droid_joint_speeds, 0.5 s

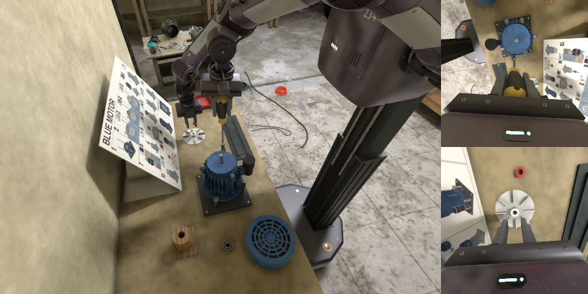R joints 77 37 -121 60 -51 9 30, 537 -334 84, 0 0 -100, -100 0 0, 26. L joints 123 -4 -122 92 -54 31 -98, 450 -62 360, 2 0 -100, 97 -26 2, 33. Torso joints 912. Base. Camera 570 475 821, -13 -65 -75, -97 23 -3

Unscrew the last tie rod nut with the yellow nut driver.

[0.00, 0.00, 0.00, 0.00, 0.00, 0.00, 0.00, 0.77, -0.26, 0.08, 0.30, -0.09, -0.42, -0.19, 2.03, 1.00, -0.001, 0.000, 0.000, 0.000]
